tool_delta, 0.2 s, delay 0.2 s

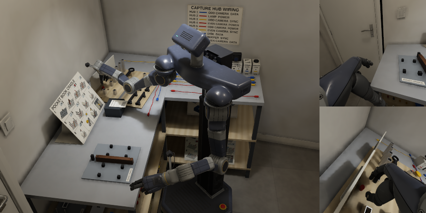R -482 1178 1935, -18 98 6, 31 -1 95, 33, tips 15 23 124, 24 71 125, 6 71 125, -9 40 66, -21 39 59. L -136 1144 928, -45 80 38, 86 28 43, 96, tips 15 12 123, 23 -106 124, 6 -106 125, -10 -40 66, -21 -39 60. Base. Camera 1260, -3 60 80, 100 5 0

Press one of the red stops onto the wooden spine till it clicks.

R503501510501501503501t500500500i500500500m500499500r500500500l499500499 L500500500t500500500i499500500m500500500r500500500l500500501 B500500500
